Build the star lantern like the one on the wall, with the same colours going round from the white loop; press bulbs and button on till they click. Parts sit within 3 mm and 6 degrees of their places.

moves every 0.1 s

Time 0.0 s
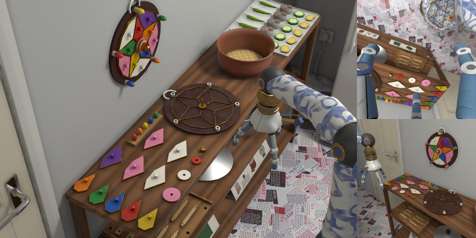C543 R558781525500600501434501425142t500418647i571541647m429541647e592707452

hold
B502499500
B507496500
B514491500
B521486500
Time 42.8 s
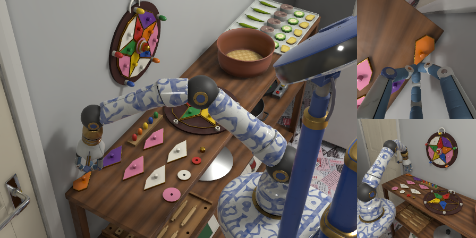C543 R422821541482598511416479550000t500496643i508504645m492504645e511738535

R540481542500496500500t500499503i499500502m502500502
R546491548500496500500
R548496549500495499500i498499501
R548499549500494499500t500501501i495497500m506498500
R547500548500494499500t500502499i494497497m507497497
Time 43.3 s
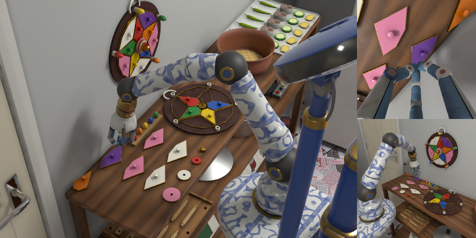C543 R448816568480598509412479541001t500495647i509504648m491504649e532724545

R531500531t500504498i493497496m508497496
R511500511t500505498i493497496m508497496
Rm508497496
hold
R500500500500500500500t500503498
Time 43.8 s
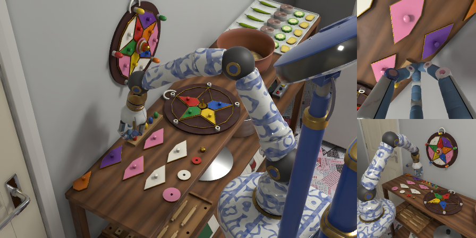C543 R453816573481598509411479540000t500496647i508505648m492504648e537722548

R497499496t500501498i495497497m505498496
R491499490t500494499i501501498m499501498
R480498478500501500500t500487500i507504499m493505499
R467498466501503501500t500486501i509506500m491506500
R458500456501505502500m492505500
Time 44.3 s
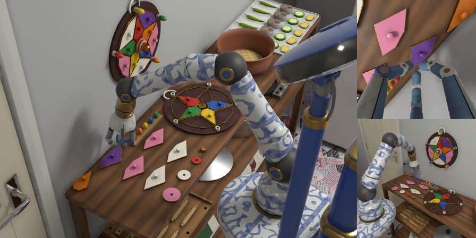C543 R445816564481598509412479541013t500485646i512507646m488507647e531724544

R454501450501506502500
R454504450501506502500t500499500i502501500
R457508453501505503500
R466510464501504503500i500499500
R478508476m500499500
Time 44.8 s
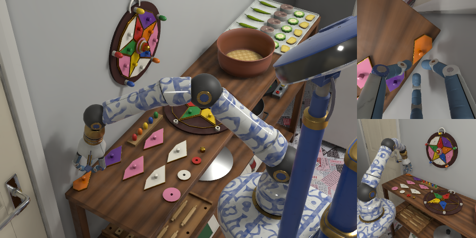C543 R421819539478597513417475550023t500481647i517510647m483510646e513735533

R489505488500501501500
R496502496
hold
hold
R500501501
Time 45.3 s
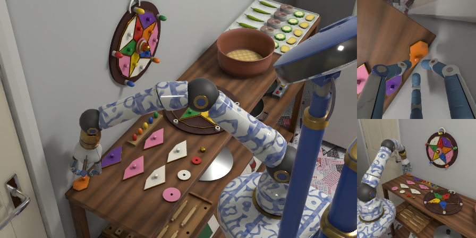C543 R419820537478597513418474551023t500481647i517509647m483509646e511737531

R498510503
R497520506
R496523506
R496521504t500503500i497499500m502499500
R497515502t500506500i495497500m504498500
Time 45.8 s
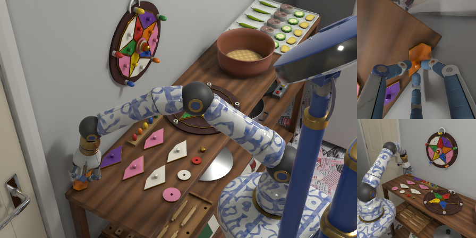C543 R417829539478597513418474550022t500481647i517509647m483509646e508741532

R498510502i495497500m504498500
R499505501t500506500i495497500m504498500
Rt500505500m504498500
Rt500504500i499500499m505498500
Rt500504500m500501500
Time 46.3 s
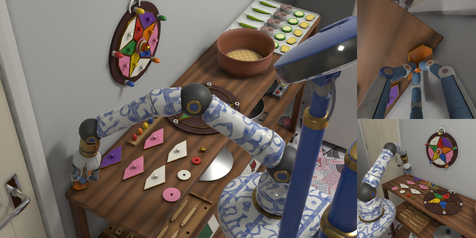C543 R417832539478597513418474550009t500491646i513507647m487507648e507743532

Rt500503498i491496496m507497496
Rt500507496i485491492m513493492
R500499500t500510493i480488488m518489488
R500492500i482490489m517490489
R501484501
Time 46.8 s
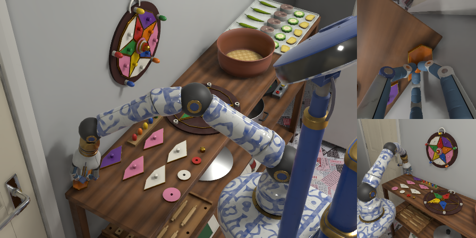C543 R417831539478597513418474550006t500492645i511505646m488506646e507742532

R507472507i483492490m517492490
R516464516500499500500
R530469530e530473517
R541481541500498500500e537471522
R547491547
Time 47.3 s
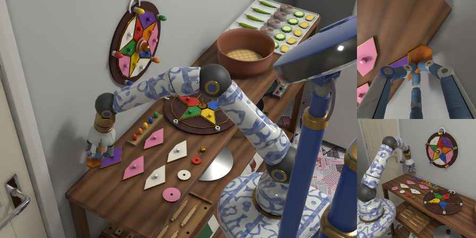C543 R431816554477596513417473548006t500492645i511505647m488506646e520731538

R549496548500497499500
R549499548500497499500
R548500548500497499500
R548500547500497499500
R548500548500497499500
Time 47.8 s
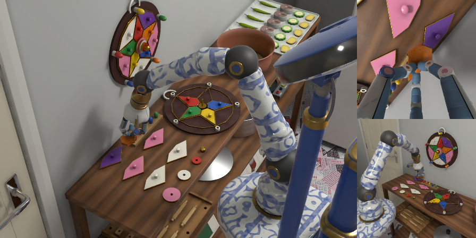C543 R457816579477596512414474543006t500492645i511505647m488506646e539721547

R548499549499497500500
R548500548499496500500
R548500548500496500500
R547500547500497499500i482493490e526500516
R547500548500497499500e526503518
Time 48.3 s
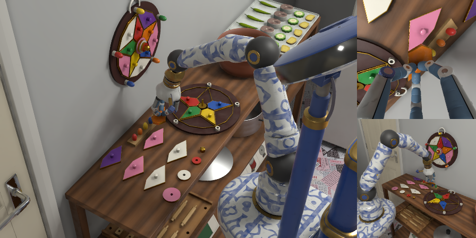C543 R483816605476597509411474538006t500492645i511505647m488506646e555719554

R548500548500497500500
R548500547500497500500
R548499548501497500500
R547500548501497499500
R547501547500497499500
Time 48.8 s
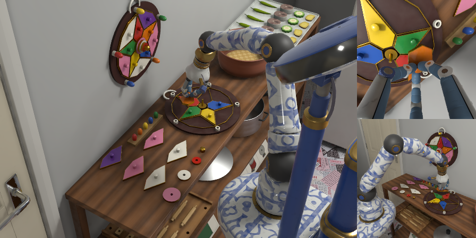C543 R509816631476597508409474532006t500492645i510505647m488506646e567722564

R542502543500498500500
R538503538
R527502527501499500500
R516502516
R507501507
